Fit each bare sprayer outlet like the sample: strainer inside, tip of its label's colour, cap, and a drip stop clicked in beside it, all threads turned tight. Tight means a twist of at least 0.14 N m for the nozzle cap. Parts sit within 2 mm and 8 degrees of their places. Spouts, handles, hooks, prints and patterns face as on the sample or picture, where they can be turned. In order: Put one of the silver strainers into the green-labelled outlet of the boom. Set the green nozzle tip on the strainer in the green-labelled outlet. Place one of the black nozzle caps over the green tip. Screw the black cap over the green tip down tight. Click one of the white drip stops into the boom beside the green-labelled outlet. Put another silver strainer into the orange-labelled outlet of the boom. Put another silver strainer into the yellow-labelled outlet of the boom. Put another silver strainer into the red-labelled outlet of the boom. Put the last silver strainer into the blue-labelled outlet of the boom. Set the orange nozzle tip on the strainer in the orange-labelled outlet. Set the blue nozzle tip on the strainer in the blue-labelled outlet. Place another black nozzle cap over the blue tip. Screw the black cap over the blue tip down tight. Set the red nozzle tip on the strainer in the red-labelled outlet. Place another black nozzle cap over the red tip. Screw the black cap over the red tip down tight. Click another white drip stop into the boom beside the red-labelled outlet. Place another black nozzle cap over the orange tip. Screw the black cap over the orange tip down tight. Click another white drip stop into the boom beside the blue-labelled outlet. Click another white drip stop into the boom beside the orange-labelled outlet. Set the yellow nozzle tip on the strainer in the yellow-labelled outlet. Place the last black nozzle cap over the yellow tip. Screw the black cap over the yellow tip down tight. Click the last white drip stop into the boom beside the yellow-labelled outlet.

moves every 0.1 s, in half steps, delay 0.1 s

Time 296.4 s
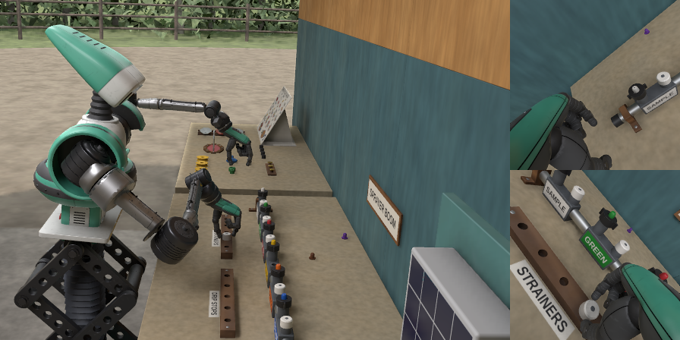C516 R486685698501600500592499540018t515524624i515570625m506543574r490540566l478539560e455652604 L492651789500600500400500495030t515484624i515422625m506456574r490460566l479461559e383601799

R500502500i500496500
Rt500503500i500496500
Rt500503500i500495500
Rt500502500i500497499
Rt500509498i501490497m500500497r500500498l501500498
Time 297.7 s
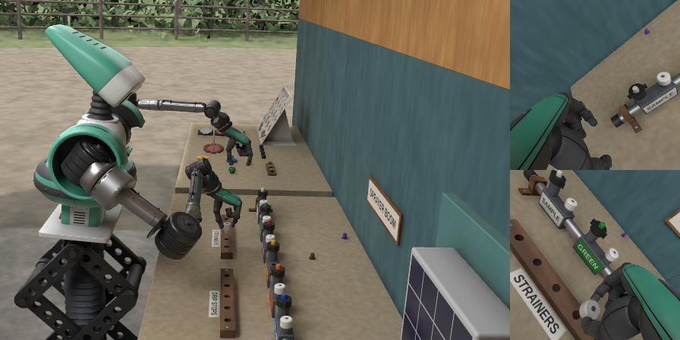C516 R486674698501600500592499539012t515527624i515565625m506544568r490540560l479539555e458648605 L492651790500600500400500495030t515484624i515422625m506456574r490460566l479461559e383602799

R518396465499506501500e525456496
R523400453500506500500m500500497r500501498l500501498
R530410439500506500500
R537424428500506500500
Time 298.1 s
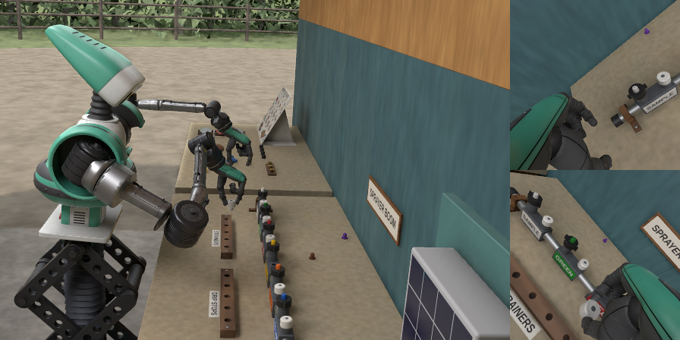C516 R490653691501600500594499535012t515527624i515565625m506544565r490541558l479540553e462640604 L492651790500600500400500495030t515484624i515422625m506456574r490460566l479461559e383602799

R543440418500508500500m500501499r500501499l500501499
R546456409499508501500
R548472404499508501500
R549490402500508500500r499502499l500501499
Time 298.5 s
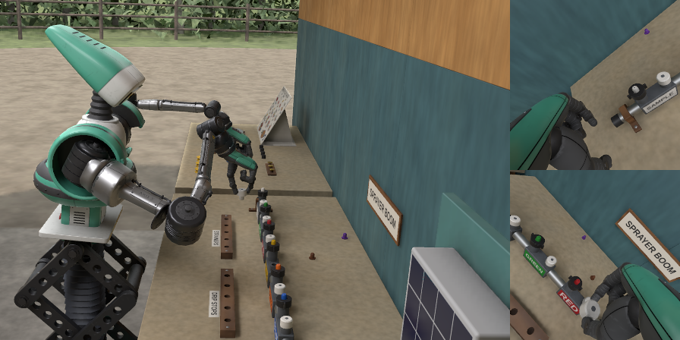C516 R498640674500600500595500530012t515527624i515565625m506544563r490542556l478541551e462635594 L492651790500600500400500495030t515484624i515422625m506456574r490460566l479461559e383602799

R549508402500508500500e466496427
R551524404500508500500
R550538408499508499500
R545552414499508499500
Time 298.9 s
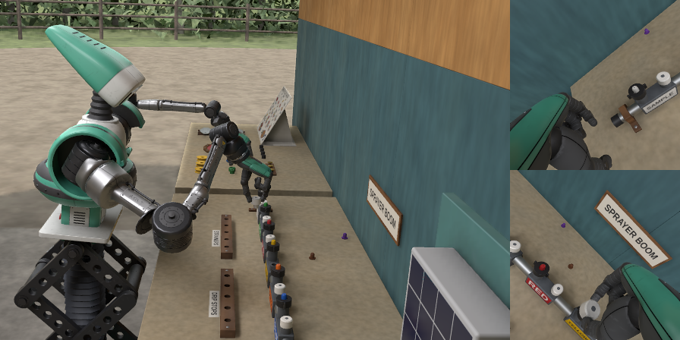C516 R509640653500600501597500525012t515527624i515565625m506545563r490543555l478542550e455634579 L492651789500600500400500495030t515484624i515422625m506456574r490460566l479461559e383602799

R541566421500508500500
R537574428500506500500
R531574442500506500500
R524568455500506500500
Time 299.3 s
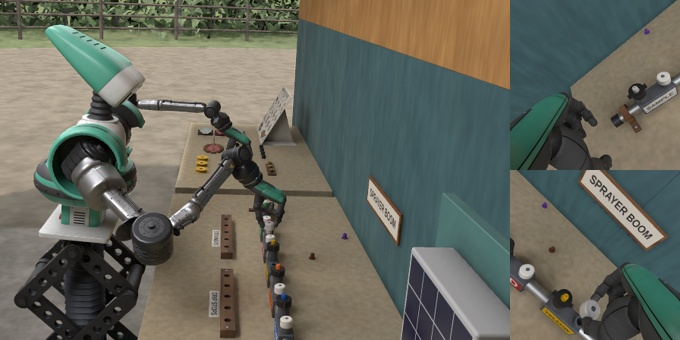C516 R518654636500600500598500520012t515527624i515565625m506545563r489543555l478542550e446637569 L492651789500600500400500495030t515484624i515422625m506456574r490460566l479461559e383602799

R515556471500506500500
R509538481
R504520490
hold
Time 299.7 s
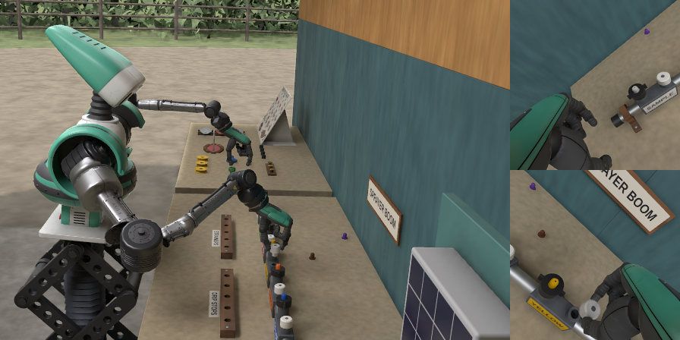C516 R521665629500600500599500517012t515527624i515565625m506545563r489543555l478542550e440640566 L492651789500600500400500495030t515484624i515422625m506456574r490460566l479461559e383602799

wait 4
R499498501
hold
hold
R500498500
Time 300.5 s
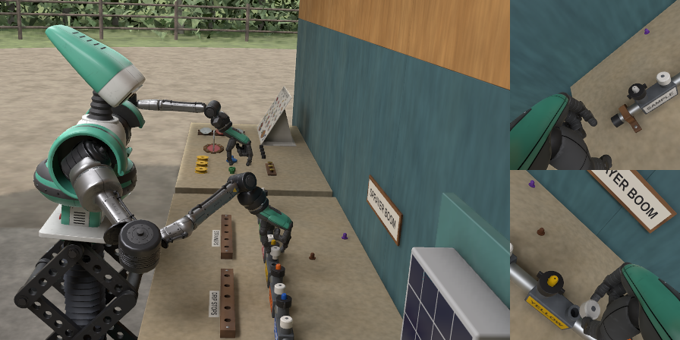C516 R521666629500600500599500516012t515527624i515565625m506545563r489543555l478542550e440640565 L492651789500600500400500495030t515484624i515422625m506456574r490460566l479461559e383602799

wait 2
R500504503
R500508506
R499510507
R499508504
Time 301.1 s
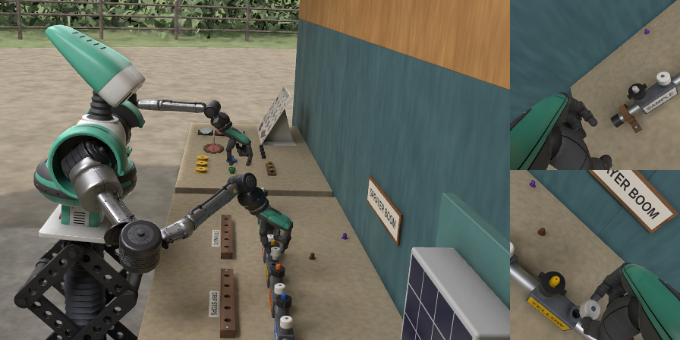C516 R522667629500600500599500516012t515527624i515565625m506545563r489543555l478542550e440640566 L492651789500600500400500495030t515484624i515422625m506456574r490460566l479461559e383602799

R499510504
R500510503
R499510501
R499510501
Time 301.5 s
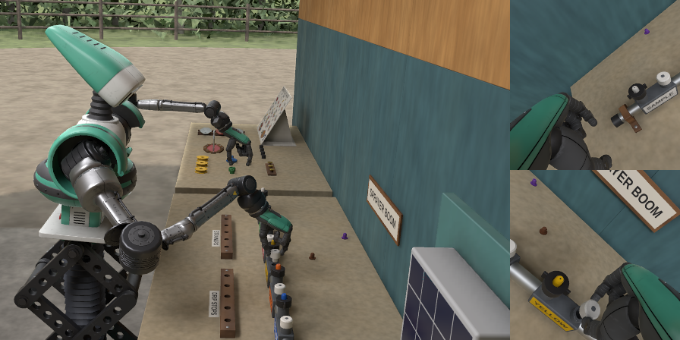C516 R522669630500600500599500516012t515527624i515565625m506545563r489543555l478542550e440641566 L492651789500600500400500495030t515484624i515422625m506456574r490460566l479461559e383602799

R500510500
R500510500
R500510500
R500510500
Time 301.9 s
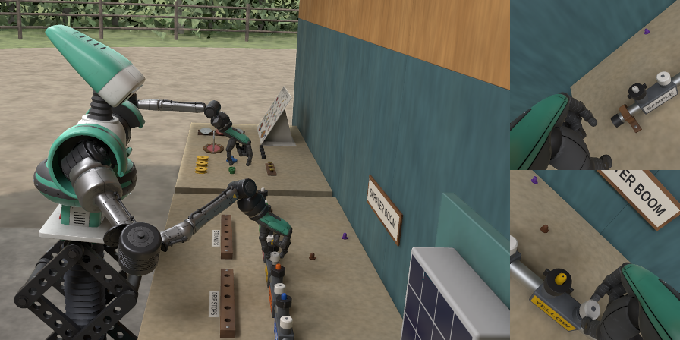C516 R521672630500600500599500517012t515527624i515565625m506545563r489543555l478542550e440642566 L492651789500600500400500495030t515484624i515422625m506456574r490460566l479461559e383602799

R500510500
R500510500
R500510500501502499500
R500508500
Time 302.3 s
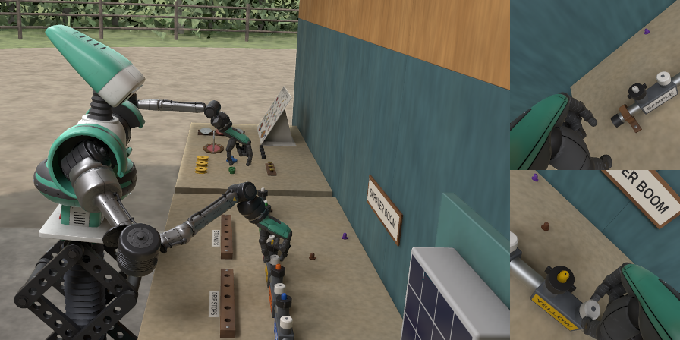C516 R522674630500600500599500516012t515527624i515565625m506545563r489543555l478542550e439642566 L492651789500600500400500495030t515484624i515422625m506456574r490460566l479461559e383602799

R500506500500500500500
hold
hold
Rt503521493i504480493l501500501
R500506500t504534486i506468486r500500501
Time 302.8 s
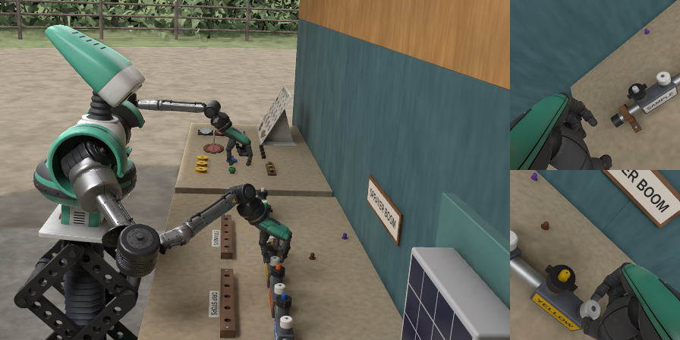C516 R522675630500600500599500516012t515527624i515564625m506545563r489543555l478542550e439643566 L491651789500600500400500495030t515484624i515422625m506456574r490460566l479461559e383602799

R500510500t506541480i508462480
R500514500i507461479
R500518500
R500522500r500500499
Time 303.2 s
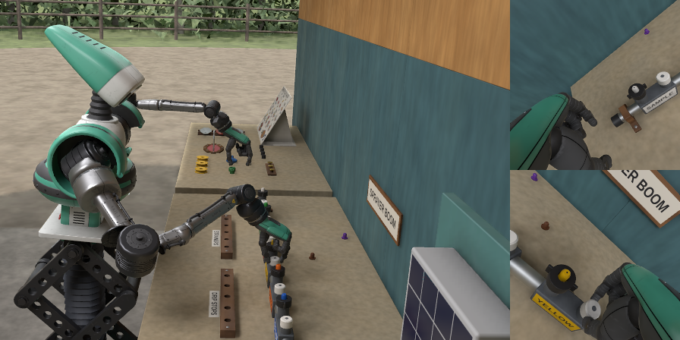C516 R521675630501600500599499516011t514529624i515564625m506545563r490543556l478542551e439643566 L491651789500600500400500495030t515484624i515422625m506456574r490460566l479461559e383602799

R500526500
R500530500
R500534500
R501538501
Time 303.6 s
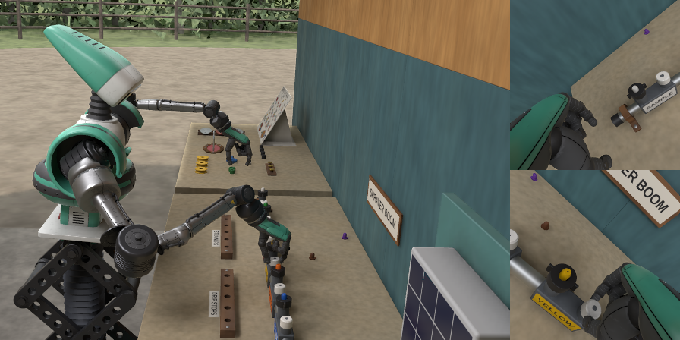C516 R521675630502600500599498516010t514529623i515564625m507545563r490543556l478542551e438643566 L491651789500600500400500495030t515484624i515422625m506456574r490460566l479461559e383602799

R501542501
R500546500
R506504500500500500500
hold
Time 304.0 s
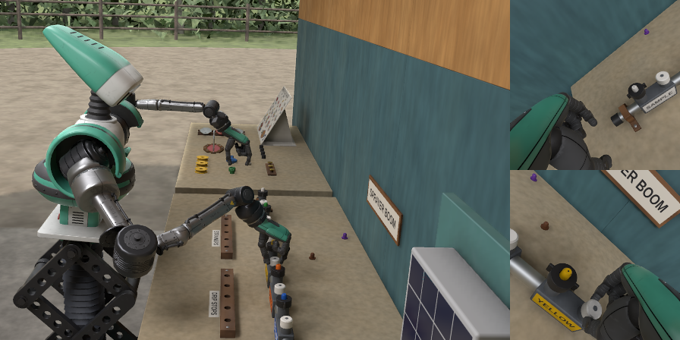C516 R521676630502600500599498516011t515529623i515564624m507545563r490543556l478542551e438644566 L491651790500600500400500495030t515484624i515422625m506456574r490460566l479461559e383602799

R507500501500500500500
hold
hold
Rt505542480
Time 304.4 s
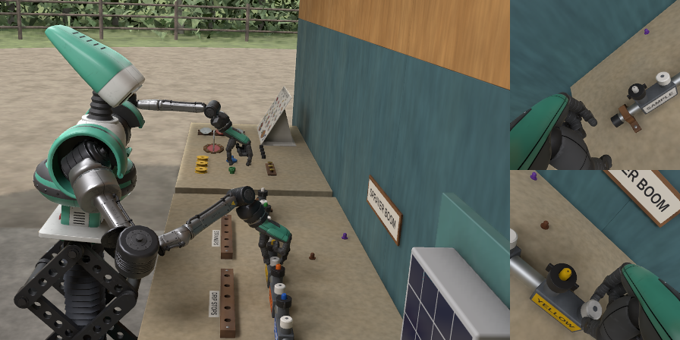C516 R522676630502600500599498516011t516527624i515563624m507545563r490543556l478542551e438644566 L491651789500600500400500495030t515484624i515422625m506456574r490460566l479461559e383603799

hold
R503498500
R501496499
R501494499
R500492500
hold
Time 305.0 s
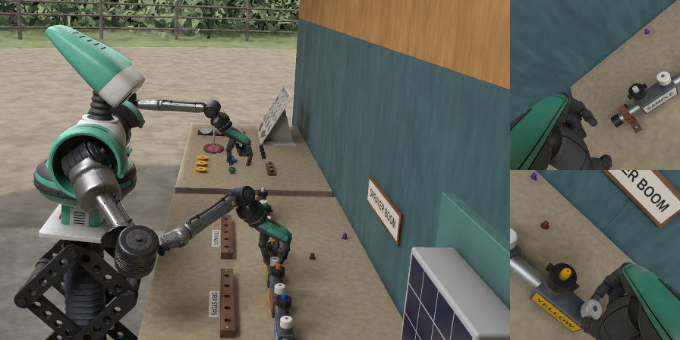C516 R522676630501600500599499516011t516527624i515563624m507545563r490543556l478542551e438644566 L492651790500600500400500495030t515484624i515422625m506456574r490460566l479461559e383602799

hold
Rt503531488i505472488
R500490500t500509498i501491498
Rt500499500i500501500
R500490500t500499500i500501500
R500490500t500499499i500502499
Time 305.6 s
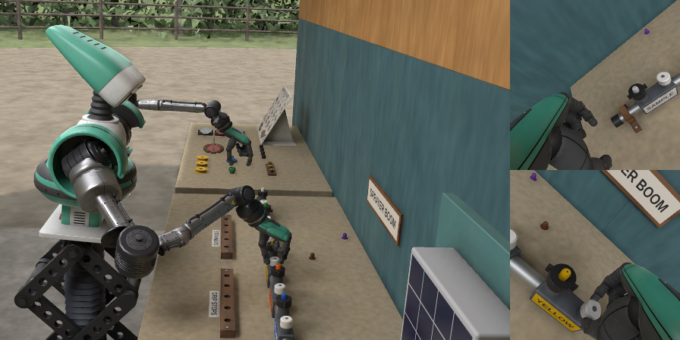C516 R522675630502600500599498516014t515526624i515564625m507545563r490543556l478542551e438643566 L492651789500600500400500495030t515484624i515422625m506456574r490460566l479461559e383602799

R500494500t500499500i500502500
R500486500t500494500i500507500m500499502r500499502l500499501
R499472499t500495500m500499505r500498503l500498503
R495448490t500492500i500511500m500500506r500499503l500499503
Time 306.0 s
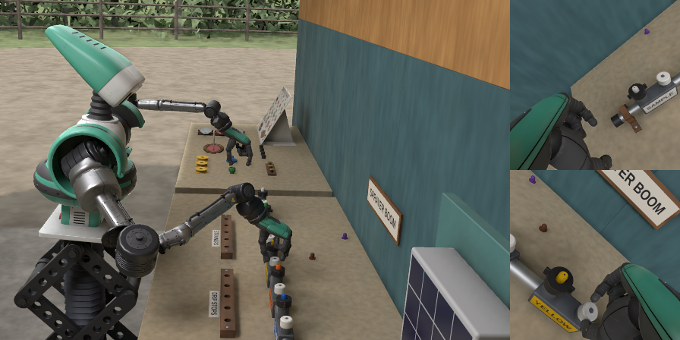C516 R522673630502600500599498516018t515523624i515567625m506544563r490543556l478542551e439643566 L492651789500600500400500495030t515484624i515422625m506456574r490460566l479461559e383602799

R492428479t500489500i500514500m500500506r500499506l501499505
R486422455t500486500i500517500m500500506r500499505l501499504
R479428433i500512500r500500504l500500503
R476446412t500493500m500500503r500500502l500500502
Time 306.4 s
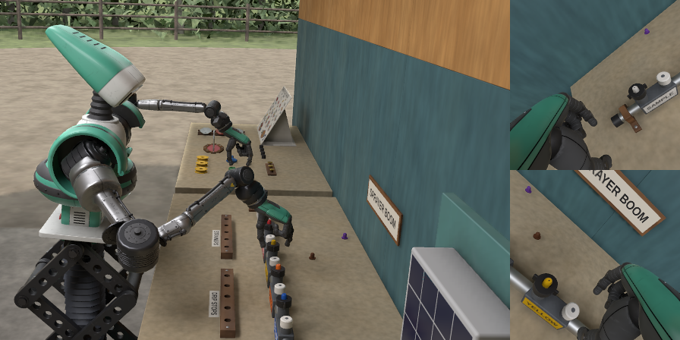C516 R520660626502600500599498516037t515511624i515583625m506544571r490541562l478540557e439638563 L492651790500600500400500495030t515484624i515422625m506456574r490460566l479461559e383602799

R475462405r500500502l500500502
R475480411
R479492425
R486502447r500499501e454458470
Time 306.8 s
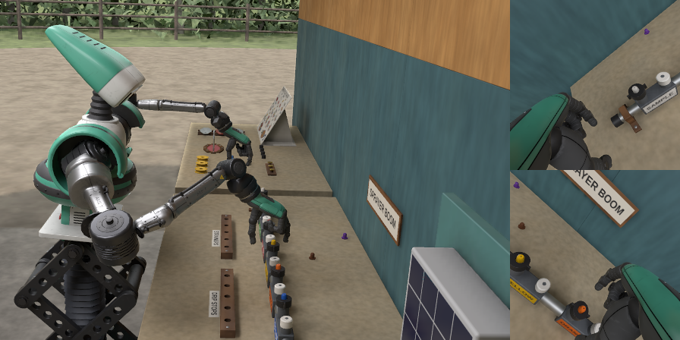C516 R515651607502600501599498516047t515504624i515589625m506544574r490541565l478539559e427629552 L492651789500600500400500495030t515484624i515422625m506456574r490460566l479461559e383602799

R491506465
R496504483
hold
L500500500
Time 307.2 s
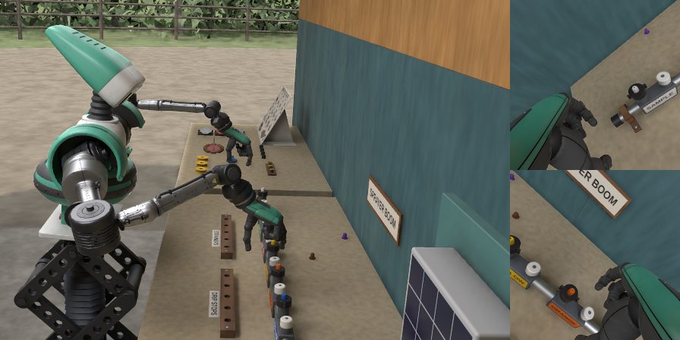C516 R513651599502600500599498516047t515504624i515589625m506544574r490540566l478539559e420622547 L491651789500600500400500495030t515484624i515422625m506456574r490460566l479461559e383603799

R500500500
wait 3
R499500499
hold
R500500500
hold
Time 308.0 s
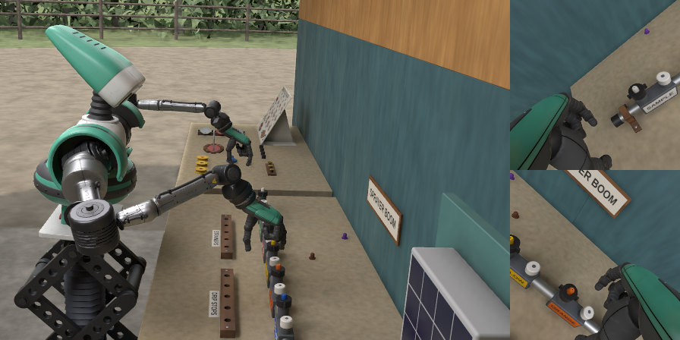C516 R513651598502600500599498516047t515504624i515589625m506544574r490540566l478539559e419622547 L492651789500600500400500495030t515484624i515422625m506456574r490460566l479461559e383603799

hold
hold
hold
hold
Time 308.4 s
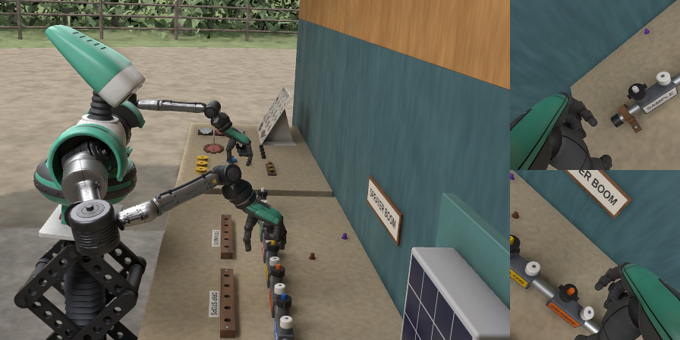C516 R513651599502600500599498516047t515504624i515589625m506544574r490540566l478539559e420622547 L492651789500600500400500495030t515484624i515422625m506456574r490460566l479461559e383603799

hold
hold
hold
hold
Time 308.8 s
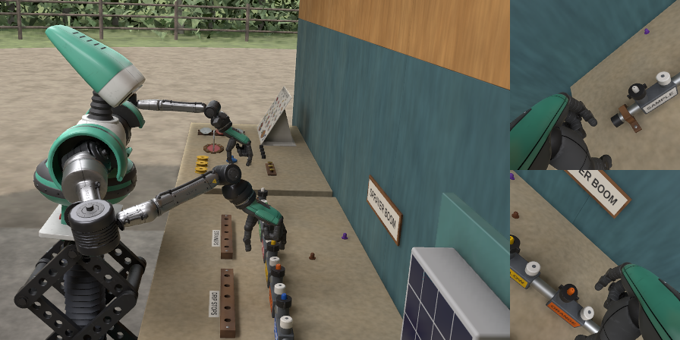C516 R513651599502600500599498516047t515504624i515589625m506544574r490540566l478539559e420622547 L492651789500600500400500495030t515484624i515422625m506456574r490460566l479461559e383603799

done
